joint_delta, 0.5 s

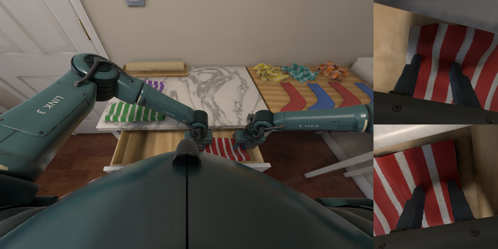R joints 84 56 -123 114 -109 55 -118, 358 -250 755, 0 5 -100, 2 -100 -5, 32. L joints 86 0 -123 92 -96 54 -83, 355 -52 756, -1 -6 -100, 3 -100 6, 40. Torso joints 384. Base. Head 0 54. Camera 101 0 1302, 58 0 -81, 0 -100 0

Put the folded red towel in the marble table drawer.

R519514507520515522496501 L518506512517512513502501
